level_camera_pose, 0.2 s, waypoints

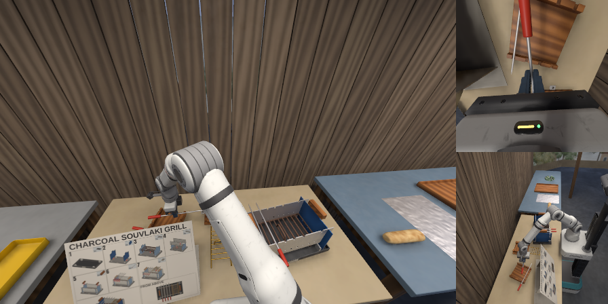R -266 680 481, 0 100 0, -17 0 99, 5. Base. Camera 799, 0 54 84, 100 0 0
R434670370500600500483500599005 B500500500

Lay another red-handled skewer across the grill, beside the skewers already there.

R449663370500600500464500593000
